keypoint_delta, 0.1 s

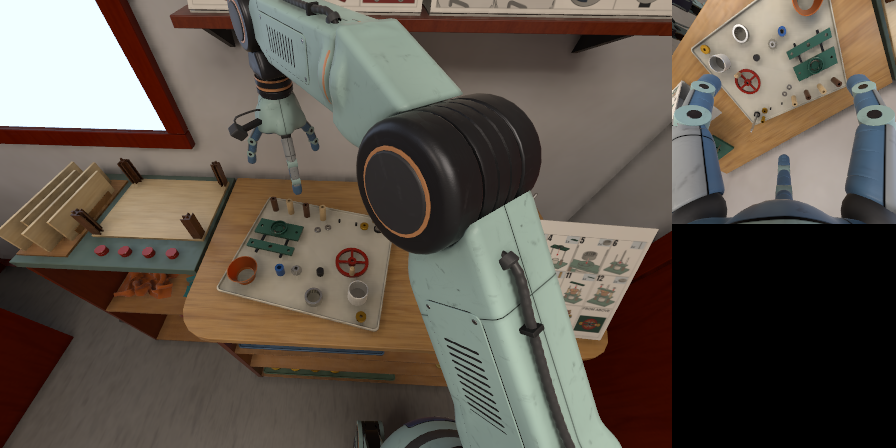R -102 354 459, 0 100 1, -32 -1 95, 142, tips 0 -82 147, 71 41 147, -71 41 147. Base. Camera 701, 0 77 63, 100 0 0

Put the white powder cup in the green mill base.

R512510489496500516504500484t500512500i490494500m510494500 B500500500
